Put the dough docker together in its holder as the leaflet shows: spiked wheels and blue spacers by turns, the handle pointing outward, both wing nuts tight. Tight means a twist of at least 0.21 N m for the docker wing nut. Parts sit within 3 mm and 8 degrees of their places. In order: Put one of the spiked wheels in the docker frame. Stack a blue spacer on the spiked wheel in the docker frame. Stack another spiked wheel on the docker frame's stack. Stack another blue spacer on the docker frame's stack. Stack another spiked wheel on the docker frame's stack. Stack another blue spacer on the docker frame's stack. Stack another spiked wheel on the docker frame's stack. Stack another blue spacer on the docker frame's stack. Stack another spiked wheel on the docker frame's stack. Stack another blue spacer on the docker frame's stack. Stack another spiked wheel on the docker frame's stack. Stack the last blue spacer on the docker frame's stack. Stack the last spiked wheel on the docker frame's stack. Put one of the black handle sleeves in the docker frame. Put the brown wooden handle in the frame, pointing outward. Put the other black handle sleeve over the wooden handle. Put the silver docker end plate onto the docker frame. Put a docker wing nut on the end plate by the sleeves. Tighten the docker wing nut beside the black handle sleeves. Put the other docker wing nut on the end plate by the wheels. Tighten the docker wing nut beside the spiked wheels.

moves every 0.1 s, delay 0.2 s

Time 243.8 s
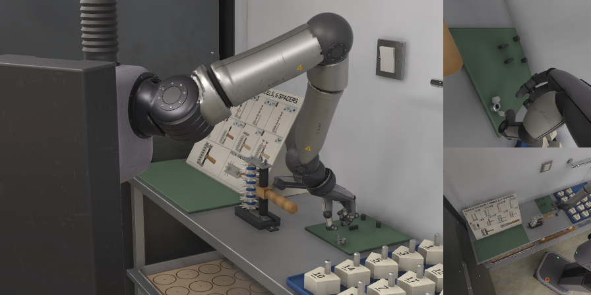C515 R572640591518597483575498566012t514522590i514557591m505536562r491534555e552531546

hold
hold
R499505502500501500500
R498512502500502500500e505514503
R498516502e507518502
R498517501500502500500
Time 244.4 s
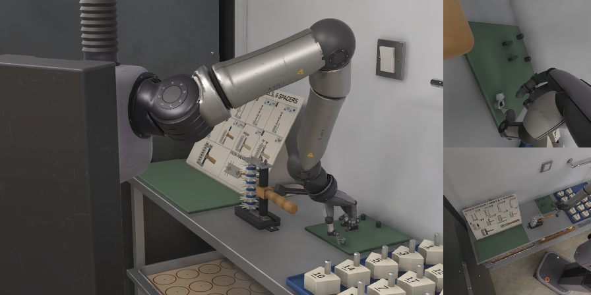C515 R572642590518597484574497567012t514522590i514557591m506536562r491534555e553534546

R499512500
hold
hold
hold
hold
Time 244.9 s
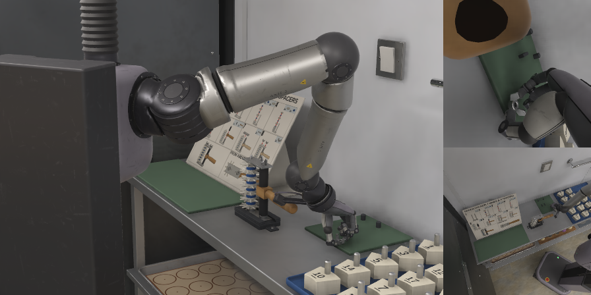C515 R572648591518597483576498565012t514522590i514557591m506536562r491534555e556540547

Rt500505500i500496500
Rt501500500
Ri500496500
Rt500498500i500496500
Ri501496500
Ri501496500
Ri500496501
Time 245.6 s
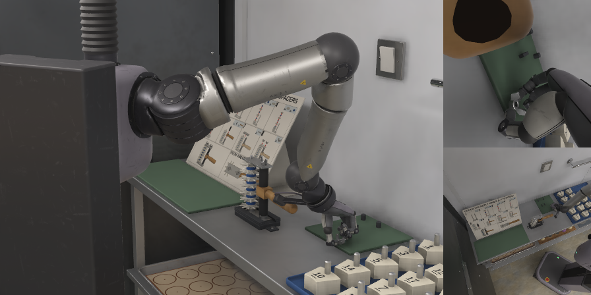C515 R572648591518597483576497565009t515523590i515553591m506536562r491534555e556540547

Ri500496501
Ri500496501
Ri500495500
Ri500499500
Rt500503499i500499499m500500499r500500499
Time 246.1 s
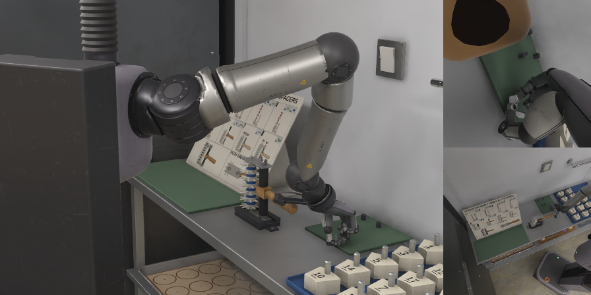C515 R572648591518597483576497565007t514522590i515547592m506536562r491534555e556540547

Rt500504499i500499499m500500497r500500497
Rt500504499i500498499
Rm500500497
Rm500500497r500500498
hold
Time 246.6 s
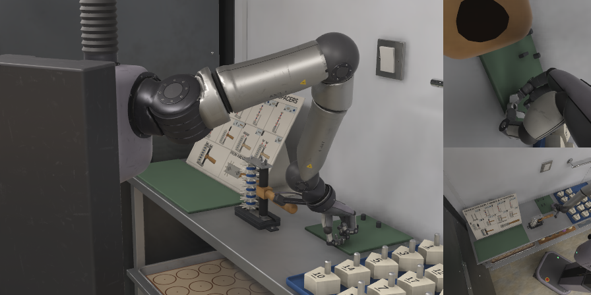C515 R572648591518597483576497565005t514524590i516546591m506537560r491534553e556540547

Rm500500498r500501498
R499498501
R497488503
R493475507t500501499
R481460519500499499500
R468450532m500500501e479461517
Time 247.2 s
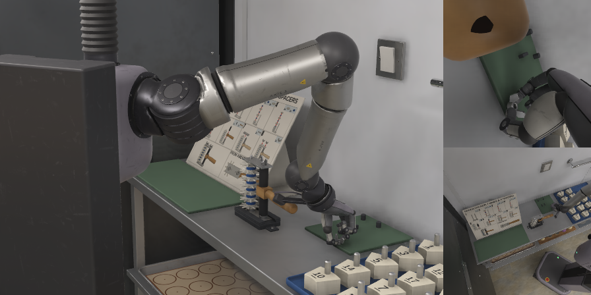C515 R572647591517597483576498565004t514525590i515547592m506537556r491535550e555539547

R458444542500498499500
R453442546
R452442547501498499500
R451442547e463461522
R450443549e462466520
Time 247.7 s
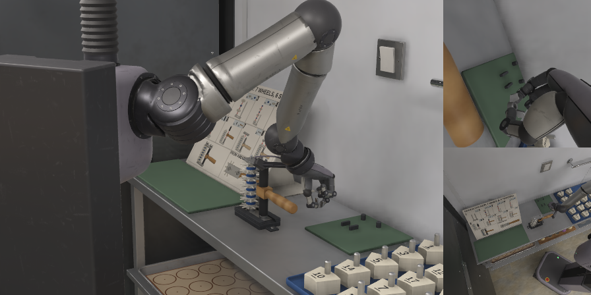C515 R560628603519597484575496566004t514525590i515547592m506536557r491535550e547524554

R449448550500498500500i501496498
R446465554501498500500m500500499
R444485554501498500500
R450502548
R461510538
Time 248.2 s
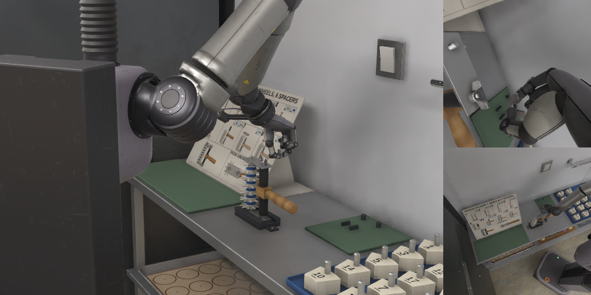C515 R540606624520597486573495568004t514525590i516546592m506537557r491535550e531510564

R476510523
R488506510501499500500
hold
Ri500497498
hold
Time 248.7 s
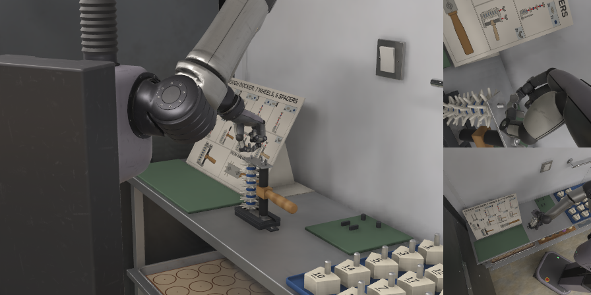C515 R525608638520597486573494569004t514525590i516546592m506536556r491535550e522513579

R499499500m500500501
Rt499500500
hold
R500498499
hold
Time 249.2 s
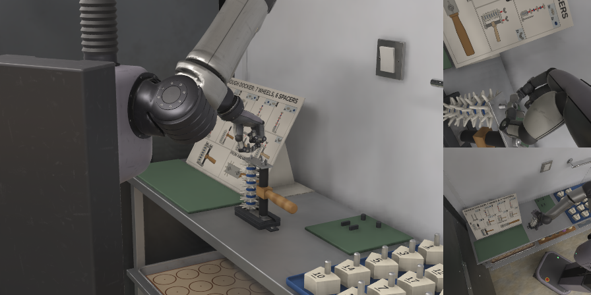C515 R525608638520597487572494569004t514525590i516546592m506536557r491535550e522513579

hold
hold
hold
R500500501499500500500
R500501502
R500504502
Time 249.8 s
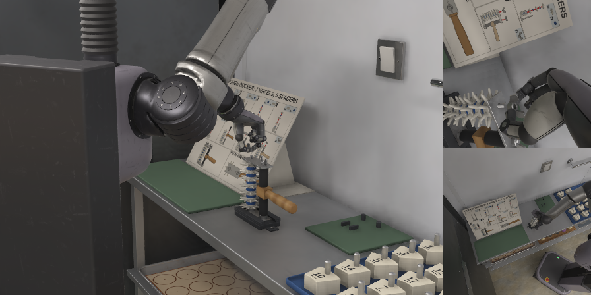C515 R525608638520597487572494569005t514524591i516546592m506536557r491535550e522513578

R499506501499500500500
R499507500
R499507500
R499505500
hold
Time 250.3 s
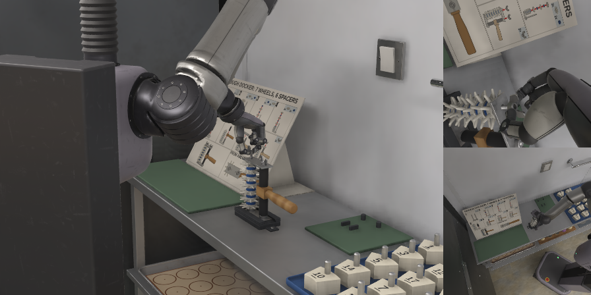C515 R526610638520597486572495569005t514524591i516546592m506536557r491535550e522514580

hold
hold
R499501500t501501500
R499502500t500501500i500499500
Rt500499500i500501500
R499500500500500501500t499497500i500502500
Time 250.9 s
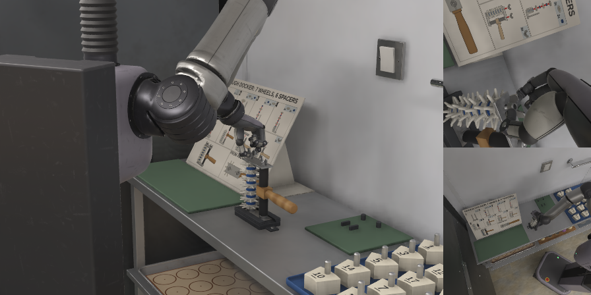C515 R525611638520597486572495569005t514524591i516546592m506536557r491535550e522515581

R498499499500500506500t500496501i500503500
R497498497501503512500t500498500i500502500
R498496497508515516500t500501500i499505500m500500502r500500502
R499494497515530517500t500504499m500500503r500499503
R499495498515547511500i499504499
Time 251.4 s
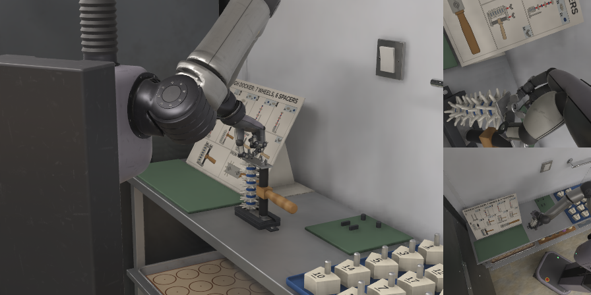C515 R525612638517597486572497569009t514521591i515549592m506537557r491535550e524515579

R498497499510560505500i500502500m500500503r500499503
R497499500504567501500t501501500
R497500500501570500500r500500502
R496500500500570500500m499500501
R497500499499571500500
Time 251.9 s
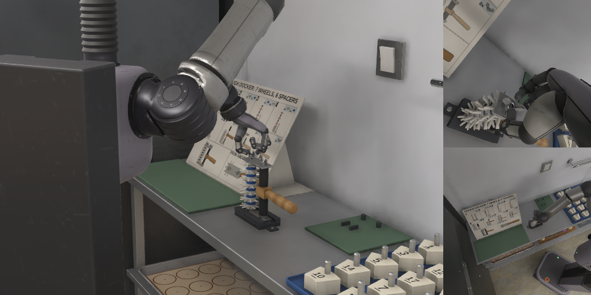C515 R525611638496600499598504521008t514524591i515554592m506536561r492534554e524517582

R497499499499571500500
R497499500499571500500
R497499500500570500500
R498500501500570500500
R498500501500570500500t501501499
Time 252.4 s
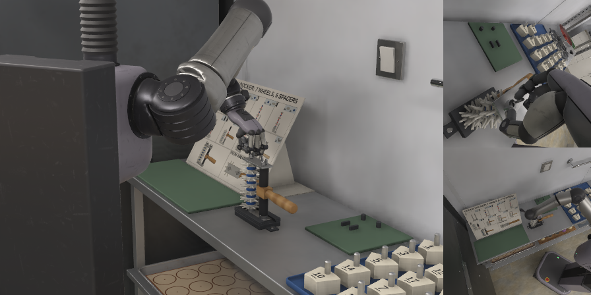C515 R524611638498600503562504422009t514524591i515554592m505536562r491534555e520527593

R498500501500571500500e527525495
R498500501500571500500i499499499e539526484
R499500501500571500500t501501500e548528474
R500500501500571501500e550527465
R500499501500572501500i500499500e548522457
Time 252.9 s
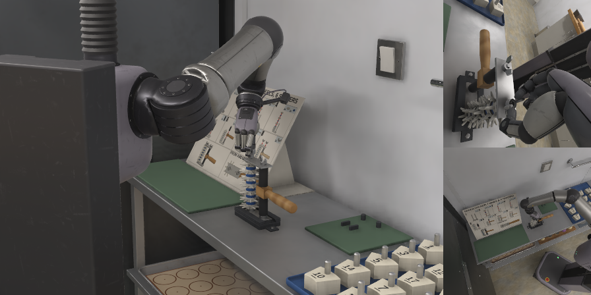C515 R523611639502600504467504406008t514525590i515555592m505536562r491534555e528537593

R500498500500572500500e544516451
R500497500500564500500
R499495500500524501500
R498493500500478501500
R497491500499443500500
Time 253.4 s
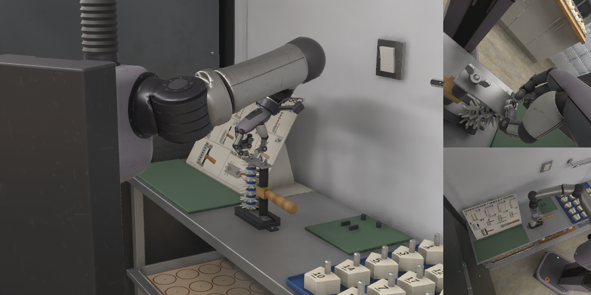C515 R524611639504600501403505477008t515525590i515554591m505536562r491534555e547545577

R497490500499427500500t499500500
R498490499499422500500t499500500
R498490498499421500500
R498493497499421499500e474486521
R498495498499421499500e474473513
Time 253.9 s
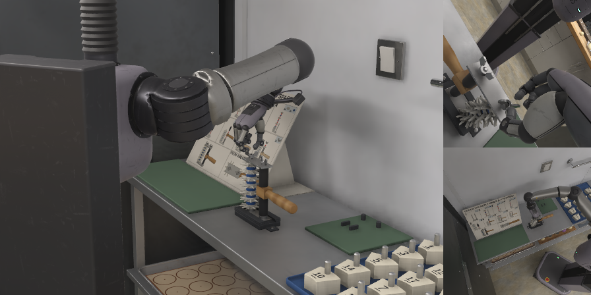C515 R524608639502600504434504425007t514525590i515554591m505536562r491534555e540546586

R499497498499421499500e478467505
R500498498499421499500
R501499498499421499500
R501499498499421499500
R501499499499421499500
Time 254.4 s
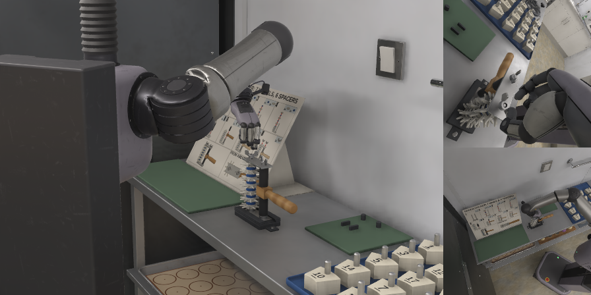C515 R523606638498600504539504408007t514525590i515554591m505536562r491534555e531537591

R500499499500421500500
R499502499500421500500
R499505499500426500500
R498505499500446499500
hold
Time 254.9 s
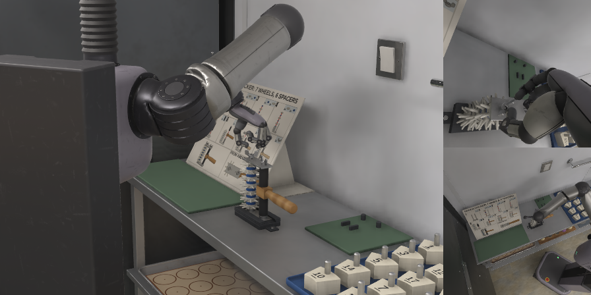C515 R524607638496600500600504496007t514525590i515554591m505536562r491534555e536529580

R498501500
R498500501500497500500
hold
hold
hold
